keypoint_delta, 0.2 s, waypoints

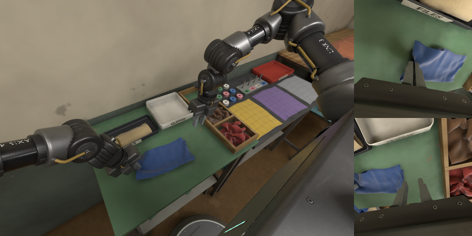R 112 504 439, -9 99 -8, 85 12 51, 26. L -129 588 276, 29 93 22, 78 -36 51, 3. Base. Camera 615, 3 74 67, 100 -5 0

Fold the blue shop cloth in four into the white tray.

R489508490499500499497500501 L490503494500501498492503494 B499500500
